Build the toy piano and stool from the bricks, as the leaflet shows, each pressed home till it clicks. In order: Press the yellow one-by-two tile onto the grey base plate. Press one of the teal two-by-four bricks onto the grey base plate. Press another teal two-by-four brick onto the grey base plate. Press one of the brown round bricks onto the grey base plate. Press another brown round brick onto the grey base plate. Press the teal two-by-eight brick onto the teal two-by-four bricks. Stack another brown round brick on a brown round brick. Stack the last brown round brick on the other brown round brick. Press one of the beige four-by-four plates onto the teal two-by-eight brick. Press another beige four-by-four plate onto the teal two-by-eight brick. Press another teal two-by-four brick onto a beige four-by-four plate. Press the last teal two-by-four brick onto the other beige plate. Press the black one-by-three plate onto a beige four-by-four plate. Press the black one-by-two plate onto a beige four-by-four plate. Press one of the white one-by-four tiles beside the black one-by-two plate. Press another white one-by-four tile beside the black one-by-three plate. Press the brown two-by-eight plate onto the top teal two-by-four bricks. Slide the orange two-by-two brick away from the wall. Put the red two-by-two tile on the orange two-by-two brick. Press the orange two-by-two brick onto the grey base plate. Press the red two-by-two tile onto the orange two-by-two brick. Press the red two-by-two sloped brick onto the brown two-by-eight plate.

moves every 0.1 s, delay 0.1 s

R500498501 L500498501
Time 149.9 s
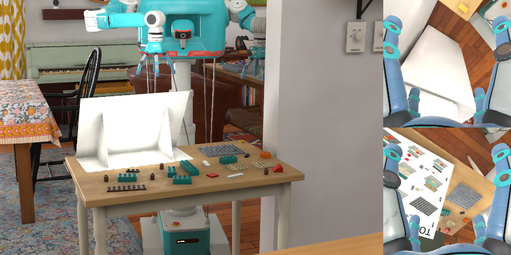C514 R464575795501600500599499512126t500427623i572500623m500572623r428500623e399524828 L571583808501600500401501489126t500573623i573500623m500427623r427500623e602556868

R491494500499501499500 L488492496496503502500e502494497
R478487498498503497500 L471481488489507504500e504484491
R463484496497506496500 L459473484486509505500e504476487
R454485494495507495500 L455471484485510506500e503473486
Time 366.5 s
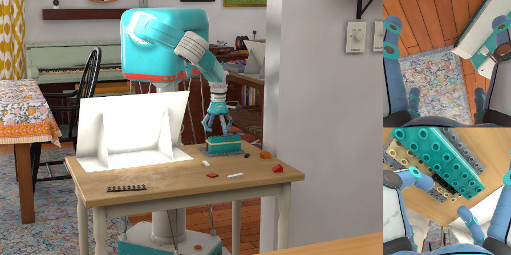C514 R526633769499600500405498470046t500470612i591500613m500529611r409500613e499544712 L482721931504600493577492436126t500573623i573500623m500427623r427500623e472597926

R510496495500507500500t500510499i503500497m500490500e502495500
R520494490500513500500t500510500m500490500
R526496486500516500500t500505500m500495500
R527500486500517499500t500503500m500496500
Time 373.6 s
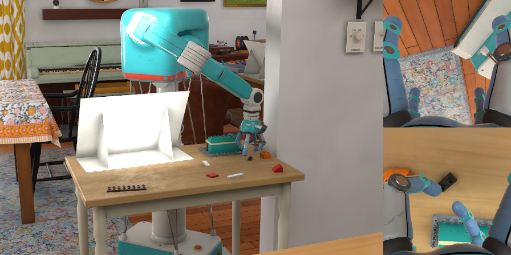C514 R556644744500600500405500531025t500481611i596500609m500519611r404500609e501552717 L482721931504600493577492436126t500573623i573500623m500427623r427500623e472597926

R500484501500483500500
R500491500500481500500
R500493500500481500500
R500494500500481500500
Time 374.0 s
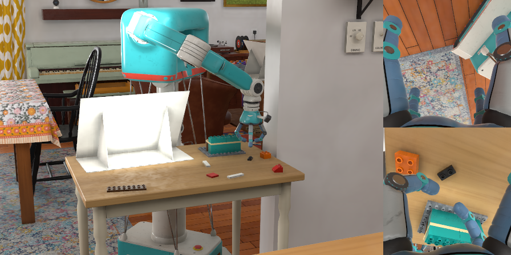C514 R556637744500600500400500508030t500478611i596500609m500521611r404500609e501547715 L482721931504600493577492436126t500573623i573500623m500427623r427500623e472597926

R500495500500481500500
R500496500500481500500
R500497500500482501500
R500497500500482501500
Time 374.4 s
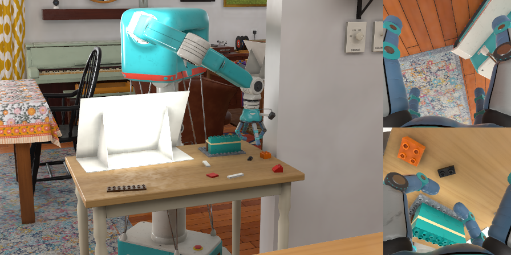C514 R556635744500600500402500480030t500478611i596500609m500521611r404500609e501546714 L482721931504600493577492436126t500573623i573500623m500427623r427500623e472597926

R500498500501481500500
R499498500501481500500
R499499500500481500500
R500499500500481500500
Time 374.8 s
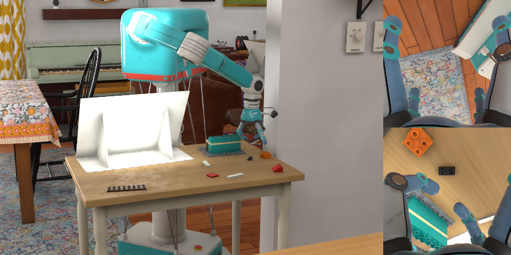C514 R556635744500600500411500454030t500478611i596500609m500521611r404500609e501545714 L482721931504600493577492436126t500573623i573500623m500427623r427500623e472597926

R500500501500481500500
R500500500500482500500
R500501500500481500500
R500501500500481500500
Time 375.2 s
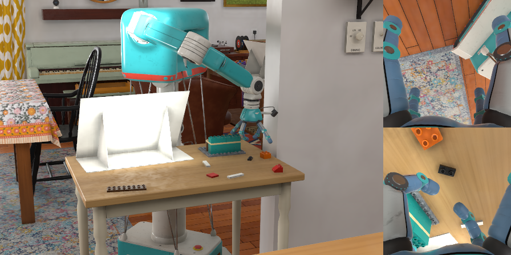C514 R556635744500600500428500431030t500478611i596500609m500521611r404500609e501545714 L482721931504600493577492436126t500573623i573500623m500427623r427500623e472597926

R500502501500482500500
R500502500500482500500
R500505500500482500500
R499512500500484500500
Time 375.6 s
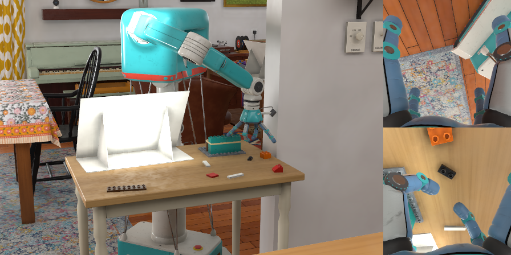C514 R556636744500600500450500414030t500478611i596500609m500521611r404500609e502545715 L482721931504600493577492436126t500573623i573500623m500427623r427500623e472597926

R499519500500488500500
R500523500500493500500
R500523500
R499514501
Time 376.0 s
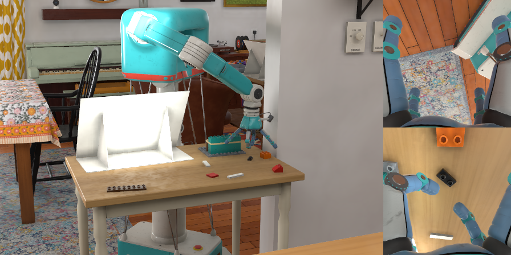C514 R556644744500600500466500406030t500478611i596500609m500521611r404500609e502550717 L482721931504600493577492436126t500573623i573500623m500427623r427500623e472597926

hold
hold
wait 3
R500498500
R501498500
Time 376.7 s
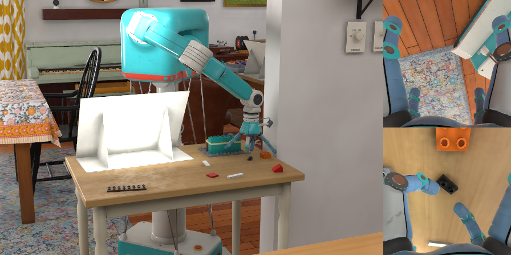C514 R556648744500600500466500406030t500478611i596500609m500521611r404500609e503553719 L482721931504600493577492436126t500573623i573500623m500427623r427500623e472597926

hold
hold
hold
R500506500
R500513501500499500500
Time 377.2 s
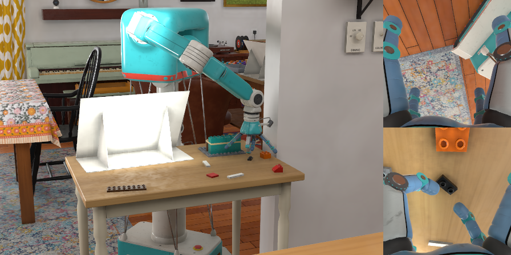C514 R557647744500600500466500406030t500478611i596500609m500521611r404500609e503552719 L482721931504600493577492436126t500573623i573500623m500427623r427500623e472597926

R499514501
R500510500
R500506500
R500503500
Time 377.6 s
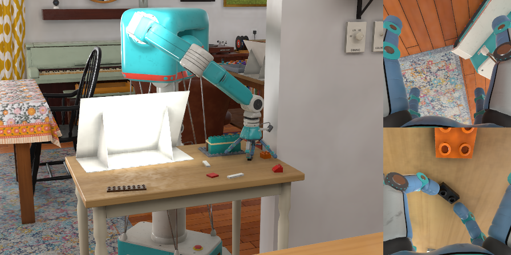C514 R557653744500600500467500405030t500478611i596500609m500521611r404500609e503556721 L482721931504600493577492436126t500573623i573500623m500427623r427500623e472597926

hold
hold
Rt500505500m500495500
Rt500506500
Rm500495500
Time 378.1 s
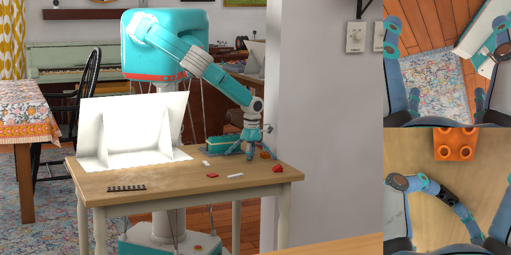C514 R557654744500600500467500405027t500480612i596500609m500520612r404500609e503557721 L482721931504600493577492436126t500573623i573500623m500427623r427500623e472597926

Rt500501498m500496497
Rt500503497i496500504m500493495r504500503
Ri495500504r505500504
Rt500505497i495500504r505500504
R499497500i495500504r505500504
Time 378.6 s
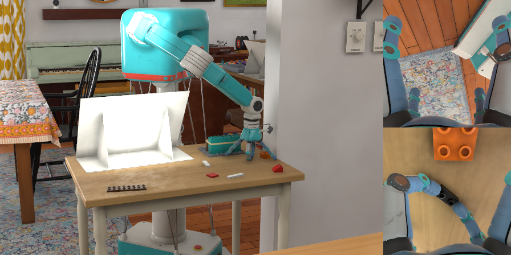C514 R557654744500600500467500406026t500480612i594500611m500520611r407500611e503557721 L482721931504600493577492436126t500573623i573500623m500427623r427500623e472597926

R499495500i495500504r505500504
R500492500i494500504r506500504
R500488500i495500504r506500504
R500484500e501487495
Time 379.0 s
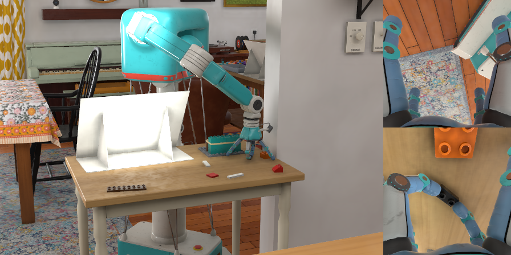C514 R556652744500600500467500406026t500480611i588500615m500520611r412500615e503556721 L482721931504600493577492436126t500573623i573500623m500427623r427500623e472597926

R500482500i497500502r505500503
R500488500i500500499
hold
Ri499500500r503500501
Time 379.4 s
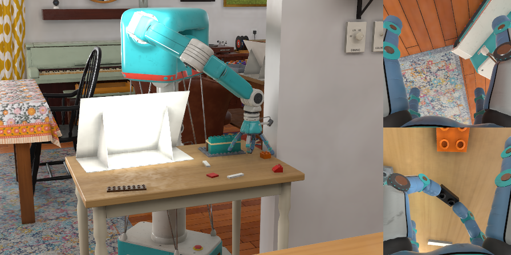C514 R557647744500600500467500406026t500480611i584500618m500520611r418500619e503551719 L482721931504600493577492436126t500573623i573500623m500427623r427500623e472597926

Ri495500503
hold
hold
R499482501500501500500
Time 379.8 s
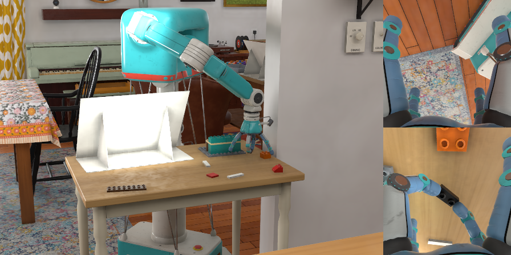C514 R557647744500600500467500406026t500480611i581500619m500520611r421500620e503551719 L482721931504600493577492436126t500573623i573500623m500427623r427500623e472597926

R498467503500503500500
R495465510500509500500
R490473517500515500500
R488481520500518500500
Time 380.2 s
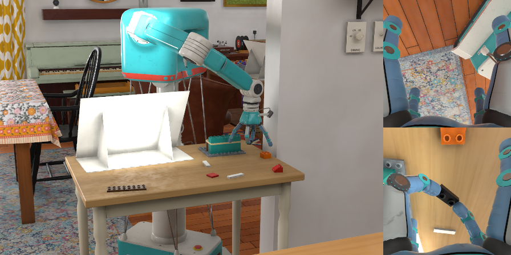C514 R556637746500600500461500408026t500480611i579500620m500520611r421500620e502545715 L482721931504600493577492436126t500573623i573500623m500427623r427500623e472597926

R487487520500518500500
R487492520500518500500
R488494520500518500500
R488496521500518501500
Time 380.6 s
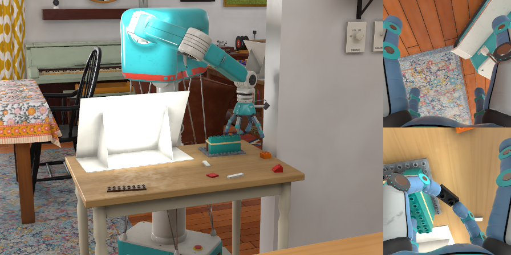C514 R550631755500600500438500421026t500480611i579500620m500520611r421500620e502541714 L482721931504600493577492436126t500573623i573500623m500427623r427500623e472597926

R488498521500518501500
R488499520500518500500
R488500520500518500500e503503503
R487501520500518500500
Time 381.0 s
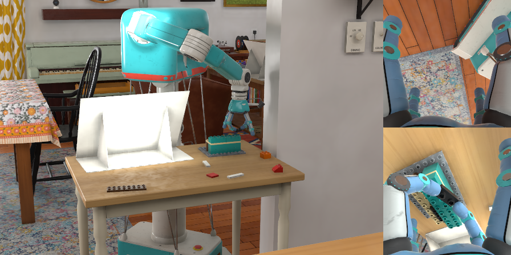C514 R545630764500600500420500440026t500480611i579500620m500520611r421500620e503543716 L482721931504600493577492436126t500573623i573500623m500427623r427500623e472597926

R488503520500518500500
R489507518500517500500
R490511516500514500500
R494514510500508500500
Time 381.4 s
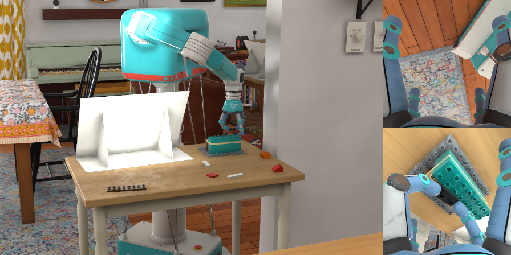C514 R540632772499600500407499463026t500480611i579500620m500520611r421500620e504546718 L482721931504600493577492436126t500573623i573500623m500427623r427500623e472597926

R498515503500503500500
R500510500
hold
hold
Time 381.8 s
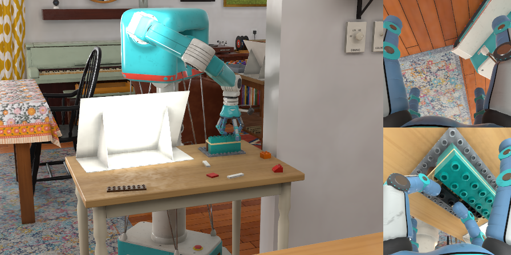C514 R539638774499600500404499471026t500480611i579500620m500520611r421500620e505551720 L482721931504600493577492436126t500573623i573500623m500427623r427500623e472597926

hold
R500502498
R500505497500500499500
R500505497
R500503499
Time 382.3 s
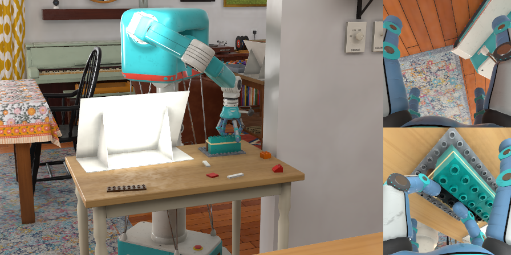C514 R539639774500600500405500470026t500480611i579500620m500520611r421500620e504552720 L482721931504600493577492436126t500573623i573500623m500427623r427500623e472597926

hold
R499500500
hold
hold
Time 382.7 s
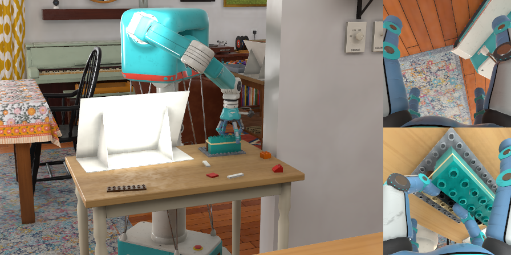C514 R539640774500600500404500470026t500480611i579500620m500520611r421500620e504553720 L482721931504600493577492436126t500573623i573500623m500427623r427500623e472597926

R499498500500499500500
R499497499500498500500
R500498499
R500500500
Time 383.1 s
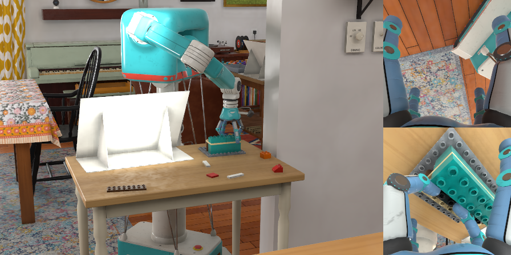C514 R539640773500600500405500469026t500480611i579500620m500520611r421500620e504552720 L482721931504600493577492436126t500573623i573500623m500427623r427500623e472597926

hold
R500500500
hold
hold
R500503500
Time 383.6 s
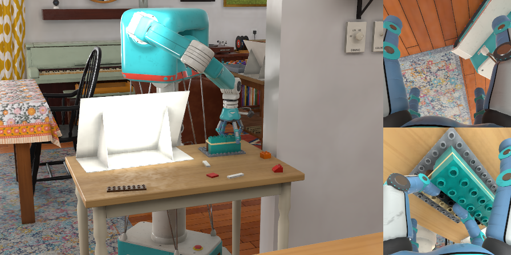C514 R539640773500600500405500469026t500480611i579500620m500520611r421500620e504553720 L482721931504600493577492436126t500573623i573500623m500427623r427500623e472597926

R500506500
R499507500
hold
R499503500
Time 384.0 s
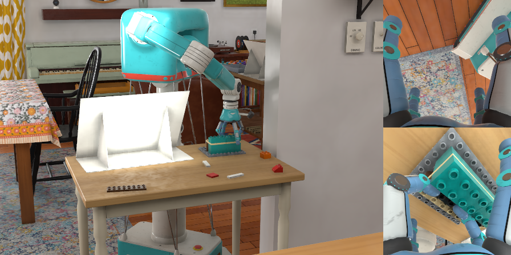C514 R539641773500600500405500469026t500481611i579500620m500520610r421500620e504553720 L482721931504600493577492436126t500573623i573500623m500427623r427500623e472597926

R499500500m500493499
R499499500
hold
hold
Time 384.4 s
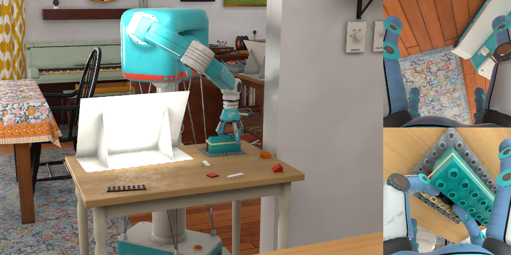C514 R539641773500600500405500469026t500480611i579500620m500520611r421500620e504553720 L482721931504600493577492436126t500573623i573500623m500427623r427500623e472597926

hold
Rt500503499m500497499
Rt500500499m500499500
Rt500498500m500502500
Rt500497500m500503500
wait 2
R499497500
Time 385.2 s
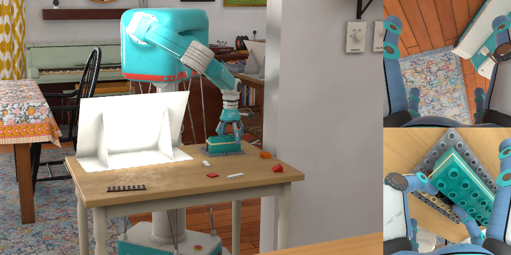C514 R539641773500600500405500469029t500478612i579500620m500521611r421500620e504553720 L482721931504600493577492436126t500573623i573500623m500427623r427500623e472597926

R499493500m500503501
R500491500t500506499i517500488m500495500r483500489
R501493500500501500500m500495500
R500495501
